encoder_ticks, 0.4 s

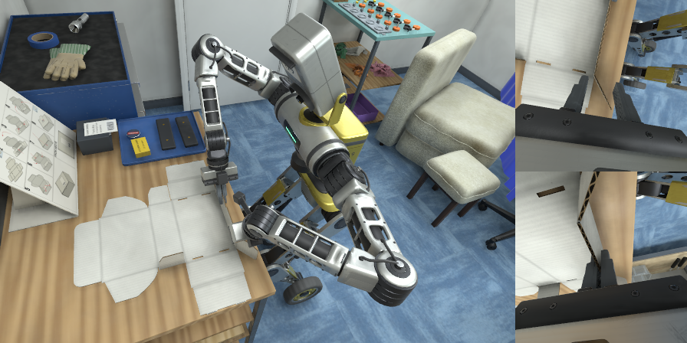R joints 122 16 -128 118 -67 28 -8, 340 32 55, 0 43 -90, -100 0 0, 3. L joints 125 76 -122 130 -66 67 -42, 328 207 110, 2 -42 -91, -100 -1 -1, 40. Torso joints 296. Base. Camera 535 647 902, -31 -61 -73, -93 35 10
3432,2229,591,3391,1281,2366,1958,3,3470,2910,664,3522,1293,2813,1570,40,296,0,0,2048

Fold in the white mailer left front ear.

3424,2230,591,3388,1281,2366,1950,0,3426,3083,641,3655,1184,2841,1570,40,296,0,0,2048
